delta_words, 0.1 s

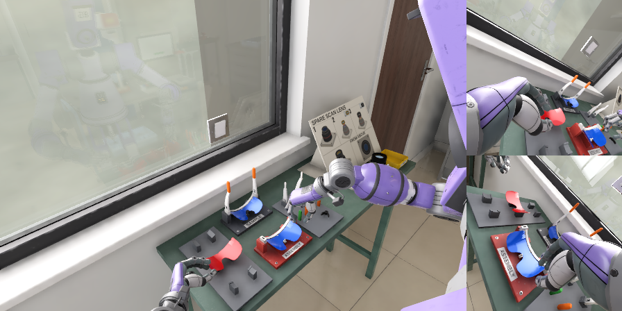R 182 674 704, 2 100 5, -94 0 33, 20, tips 15 30 124, 23 64 126, 6 64 125, -10 41 66. L -104 643 498, 70 42 57, 63 0 -78, 16, tips 15 -31 124, 23 -62 125, 6 -62 125, -10 -40 66. Base. Camera 759, -3 51 86, 100 6 0

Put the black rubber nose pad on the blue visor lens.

R right 28 away 15 cw 19 close 1t500499500i500500500m500500500r500500500 L down 1 tipaway 0 open 1t500500500m500500500r500500500 B500500500
